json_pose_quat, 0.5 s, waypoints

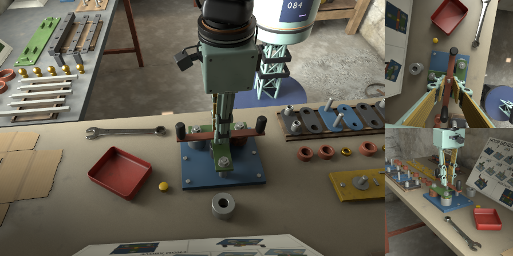R 800 -404 110, 0 0 -100, -100 -1 0, 25. Camera 1179 -469 562, -65 0 -76, 6 100 -5
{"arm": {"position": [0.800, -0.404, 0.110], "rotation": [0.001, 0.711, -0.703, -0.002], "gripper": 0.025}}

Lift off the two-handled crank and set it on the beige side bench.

{"arm": {"position": [0.779, -0.403, 0.148], "rotation": [0.002, 0.715, -0.699, -0.001], "gripper": 0.000}}
